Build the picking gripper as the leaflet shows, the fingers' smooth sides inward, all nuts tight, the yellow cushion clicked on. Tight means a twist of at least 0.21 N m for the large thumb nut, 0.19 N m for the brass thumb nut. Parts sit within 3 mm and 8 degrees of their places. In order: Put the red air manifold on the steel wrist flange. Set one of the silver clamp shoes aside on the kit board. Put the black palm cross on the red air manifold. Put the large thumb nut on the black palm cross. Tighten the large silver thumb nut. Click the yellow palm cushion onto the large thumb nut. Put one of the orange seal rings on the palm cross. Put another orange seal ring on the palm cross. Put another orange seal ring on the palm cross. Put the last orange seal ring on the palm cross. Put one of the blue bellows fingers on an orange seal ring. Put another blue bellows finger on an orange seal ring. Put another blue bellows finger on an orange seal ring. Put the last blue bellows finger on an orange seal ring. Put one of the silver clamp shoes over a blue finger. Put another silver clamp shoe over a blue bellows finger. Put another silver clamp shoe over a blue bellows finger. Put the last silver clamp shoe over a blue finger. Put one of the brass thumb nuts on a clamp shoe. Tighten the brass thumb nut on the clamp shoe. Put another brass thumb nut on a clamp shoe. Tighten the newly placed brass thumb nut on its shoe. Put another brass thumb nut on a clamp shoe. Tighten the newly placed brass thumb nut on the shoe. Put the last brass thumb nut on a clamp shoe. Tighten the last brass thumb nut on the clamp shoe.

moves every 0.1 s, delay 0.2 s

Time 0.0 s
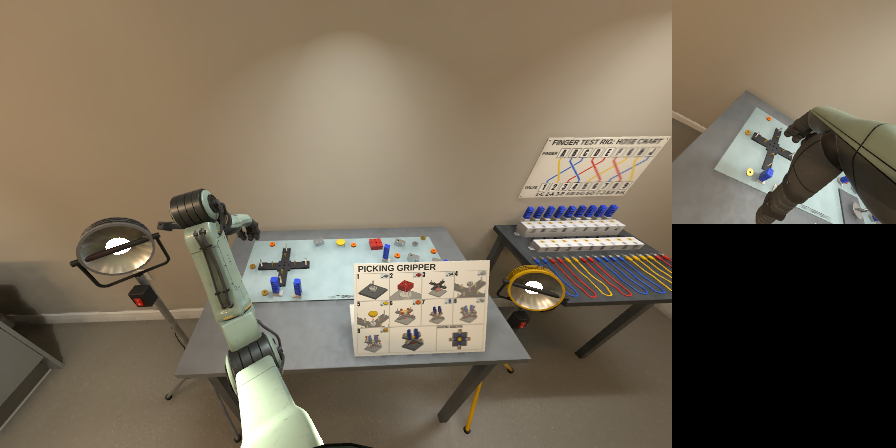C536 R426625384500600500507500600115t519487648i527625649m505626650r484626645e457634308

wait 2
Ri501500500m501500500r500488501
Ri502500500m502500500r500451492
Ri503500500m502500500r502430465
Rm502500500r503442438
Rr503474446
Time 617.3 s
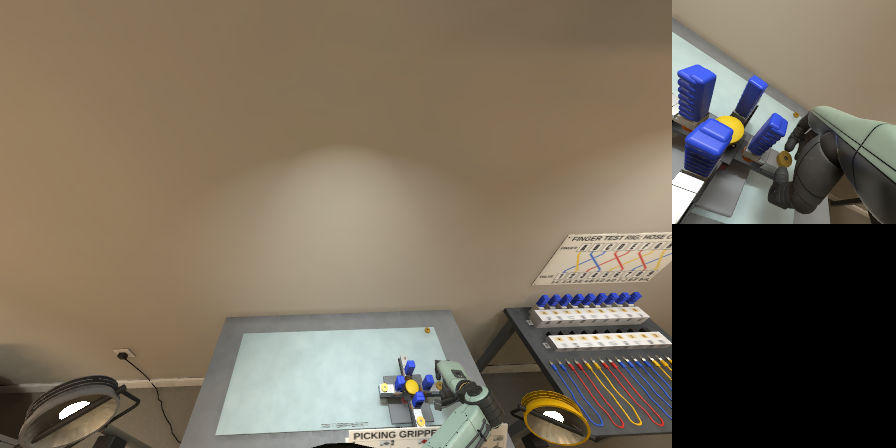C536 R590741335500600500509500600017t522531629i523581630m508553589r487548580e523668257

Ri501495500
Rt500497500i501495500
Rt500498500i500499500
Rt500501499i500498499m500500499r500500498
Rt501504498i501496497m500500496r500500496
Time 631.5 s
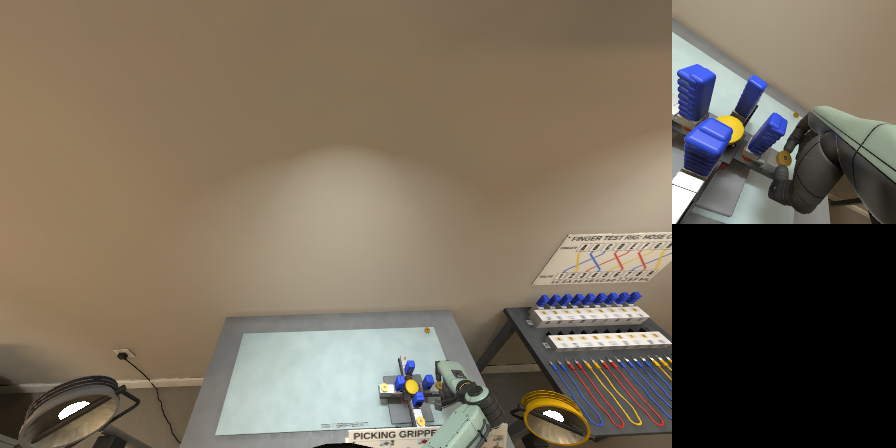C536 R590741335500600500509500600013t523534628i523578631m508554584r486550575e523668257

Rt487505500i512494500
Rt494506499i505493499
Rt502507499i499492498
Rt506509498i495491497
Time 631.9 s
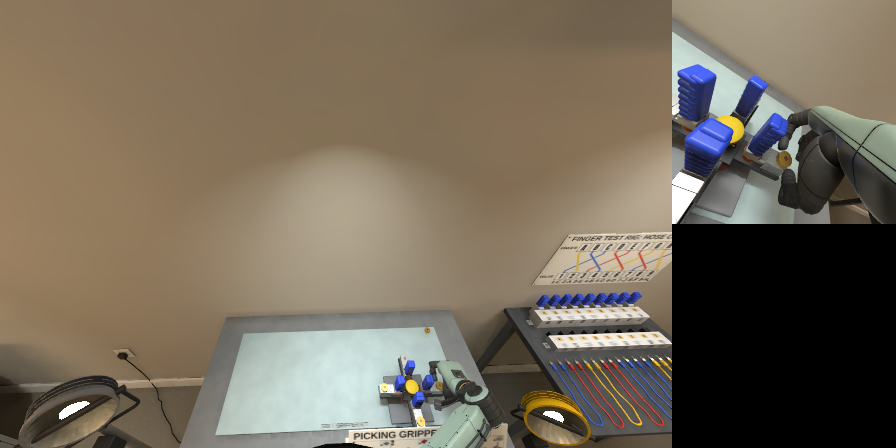C536 R590741335500600500509500600010t509536629i537576631m508554584r486550575e522668257

Rt507506499i495493498
hold
Rt506504498i495495497
Rt507504498i495496497
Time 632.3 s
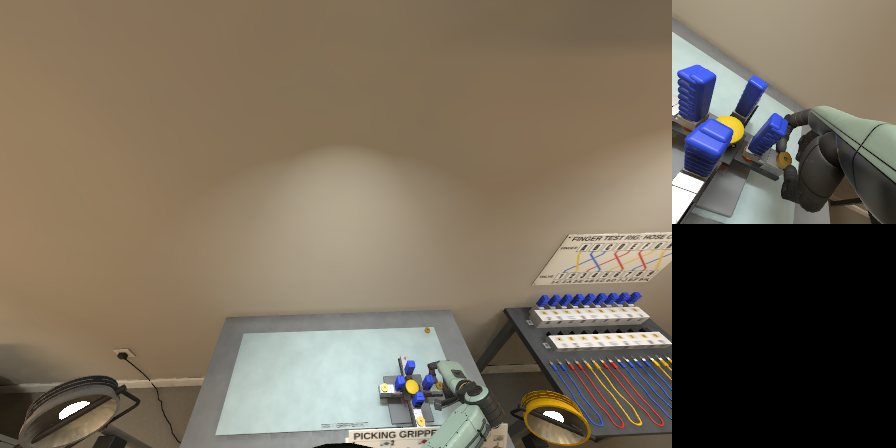C536 R590741335500600500509500600001t510541628i536570630m508554584r486550575e523668257

Rt508503498i494496497
Rt510504498i494496497
Rt510504497i494495497
Rt510506497i495495497
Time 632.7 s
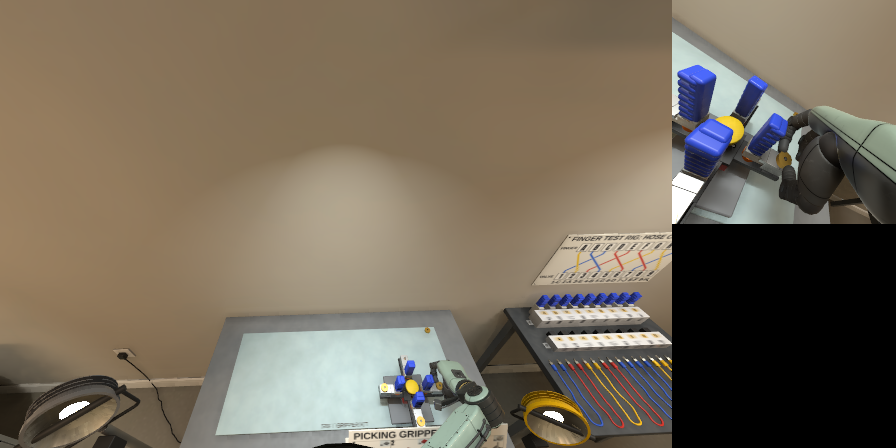C536 R590741335500600500509500600004t513539629i532572631m508554584r486550575e523668257

Rt509506497
Rt505498500i498501500
Rt504497500i499503500
Rt503497500i499505500
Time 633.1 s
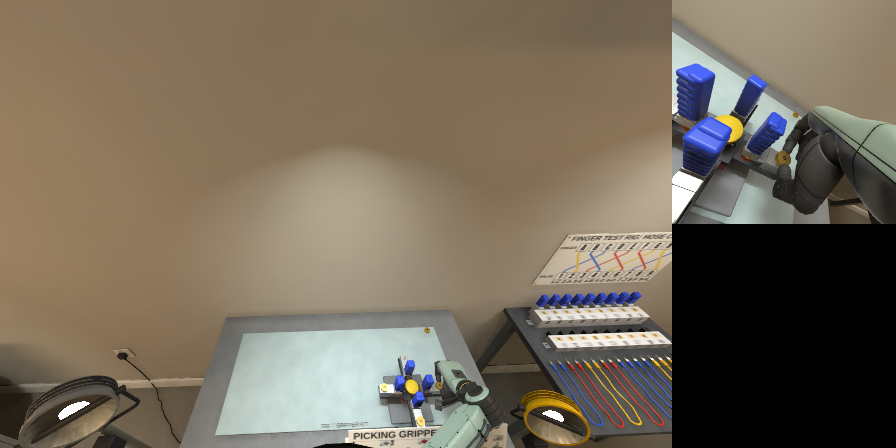C536 R590741335500600500509500600007t520537629i524574631m508554584r486550575e523668257

Rt499498499i501504499
Rt493499500i507501500
Rt487501500i512497500
Rt485504500i513494500
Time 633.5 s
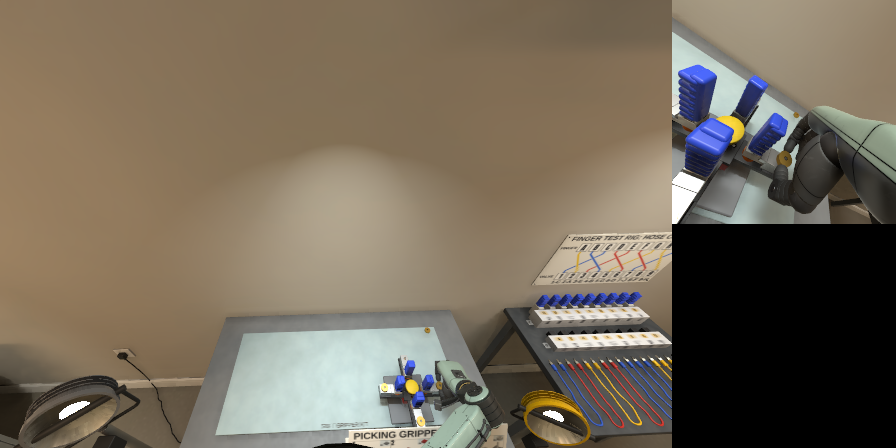C536 R590741335500600500509500600013t523534629i524579631m508554584r486550575e523668257

Rt490505500i507494500
Rt498507499i501493499
Rt505509499i496492498
Rt507509498i495492497
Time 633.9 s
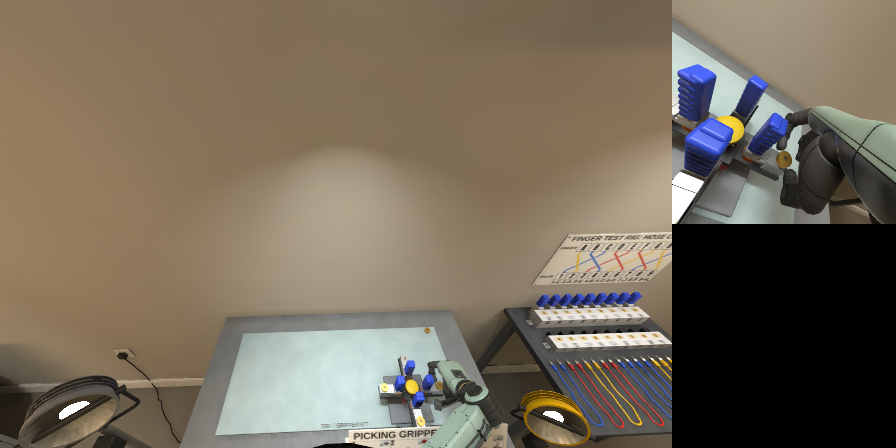C536 R590741335500600500509500600008t507537629i538574631m508554584r486550575e522668257

Rt506505499
Rt506504499i496495498
Rt507503498i495496497
Rt508503498i494496497
